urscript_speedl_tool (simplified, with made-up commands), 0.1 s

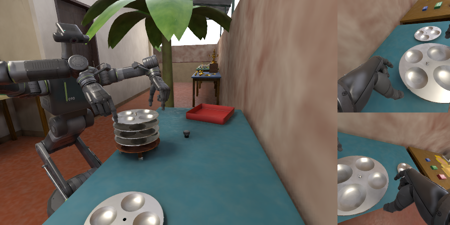R -235 216 663, 16 98 13, 66 0 -75, 56, tips 15 -2 124, 15 95 125, 6 44 74, -10 40 66, -22 39 59. L -64 217 814, -16 98 -14, -66 0 75, 56, tips 15 1 124, 14 -95 126, 6 -44 74, -10 -40 66, -21 -39 60. Base. Camera 407, -1 30 96, 100 3 0

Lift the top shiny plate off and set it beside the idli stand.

right: speedl(in_tool([-0.002, -0.001, 0.031, 0.00, 0.00, 0.00]), a=5)
right: rq_move(106)
right: set_thumb([0.000, 0.000, 0.000])
right: set_index([0.000, 0.000, 0.000])
right: set_middle([0.000, 0.000, 0.000])
right: set_ring([0.000, 0.000, 0.000])
right: set_little([0.000, 0.000, 0.000])
left: speedl(in_tool([-0.001, -0.002, 0.032, 0.00, 0.00, 0.00]), a=5)
left: rq_move(107)
left: set_thumb([0.000, 0.000, 0.000])
left: set_index([0.000, 0.000, 0.000])
left: set_middle([0.000, 0.000, 0.000])
left: set_ring([0.000, 0.000, 0.000])
left: set_little([0.000, 0.000, 0.000])
set_base([0.000, 0.000, 0.00])
